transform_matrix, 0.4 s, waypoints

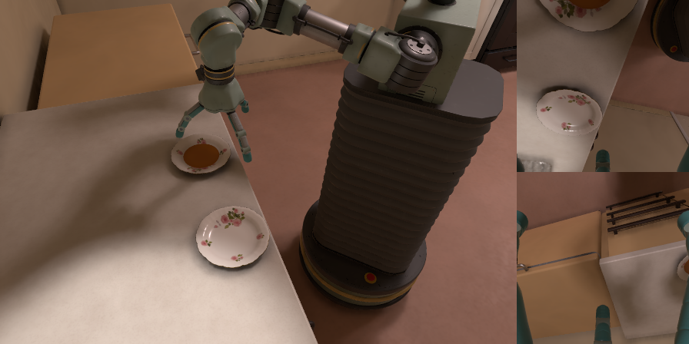R 452 31 1237, 0 0 -100, 0 100 0, 142, tips 0 -82 147, 71 41 147, -71 41 147. L 369 512 1056, -1 0 -100, 0 -100 0, 142, tips 0 101 134, 87 -50 134, -87 -51 134. Camera 15 1051 1586, 31 -63 -71, -89 -45 1
right matrix: -1.000 0.000 -0.003 0.452 0.000 1.000 -0.001 0.031 0.003 -0.001 -1.000 1.237; gripper: 0.142; thumb: 0.000 -0.082 0.147; index: 0.071 0.041 0.147; middle: -0.071 0.041 0.147
left matrix: 1.000 -0.001 -0.007 0.369 -0.001 -1.000 -0.001 0.512 -0.007 0.001 -1.000 1.056; gripper: 0.142; thumb: 0.000 0.101 0.134; index: 0.087 -0.050 0.134; middle: -0.087 -0.051 0.134

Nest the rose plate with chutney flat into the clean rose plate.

left matrix: 1.000 -0.002 -0.001 0.468 -0.002 -1.000 -0.001 0.474 -0.001 0.001 -1.000 0.983; index: 0.087 -0.051 0.134; middle: -0.088 -0.051 0.134
